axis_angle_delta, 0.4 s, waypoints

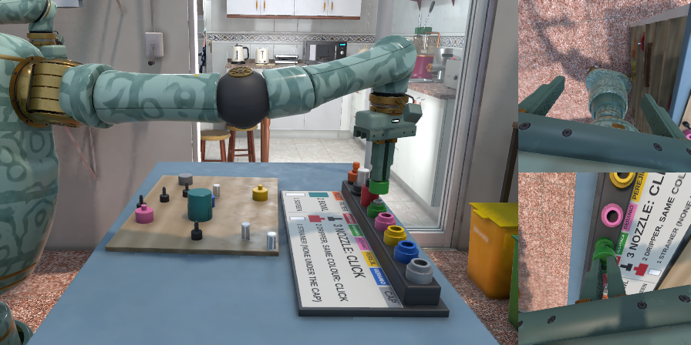R 314 -765 134, 1 1 -100, -70 71 0, 8. L 440 130 231, 0 0 -100, 0 -100 0, 110. Base. Camera -536 -800 384, 91 30 -30, 32 -95 1

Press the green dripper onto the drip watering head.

right position: 0.1 0.0 -0.3; rotation: 0.25 0.57 -0.78 0.7; gripper: 0.0
left position: 0.0 0.0 0.0
base: -0.1 0.0 0.0
